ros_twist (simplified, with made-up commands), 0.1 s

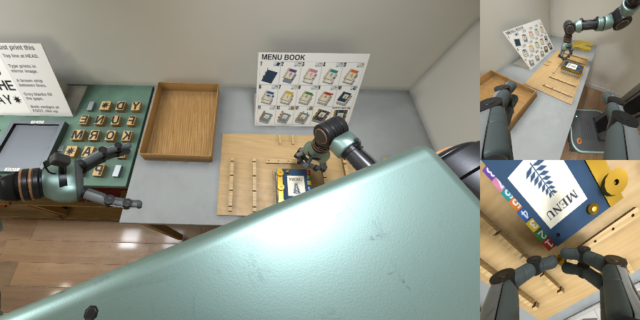R 336 -393 67, 1 0 -100, 86 51 1, 4, tips 0 -12 129, 12 9 130, -12 9 130. L 381 143 355, 0 -87 -50, -100 0 0, 126, tips 0 75 145, 12 -74 147, -12 -74 147. Base. Camera 111 -25 816, 41 -16 -90, -37 -93 0

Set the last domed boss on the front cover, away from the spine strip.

right_twist: {linear: {x: -0.047, y: 0.077, z: -0.041}, angular: {x: 0.00, y: 0.00, z: 0.00}}
right_gripper: {position: 0.000}
right_thumb: {thumb_x: 0.000, thumb_y: 0.000, thumb_z: 0.000}
right_index: {index_x: 0.000, index_y: 0.000, index_z: 0.000}
right_middle: {middle_x: 0.000, middle_y: 0.000, middle_z: 0.000}
left_twist: {linear: {x: -0.001, y: 0.004, z: 0.000}, angular: {x: 0.00, y: 0.00, z: 0.00}}
left_gripper: {position: 0.126}
left_thumb: {thumb_x: 0.000, thumb_y: 0.000, thumb_z: 0.000}
left_index: {index_x: 0.000, index_y: 0.000, index_z: 0.000}
left_middle: {middle_x: 0.000, middle_y: 0.000, middle_z: 0.000}
cmd_vel: {linear: {x: 0.000, y: 0.000}, angular: {z: 0.00}}
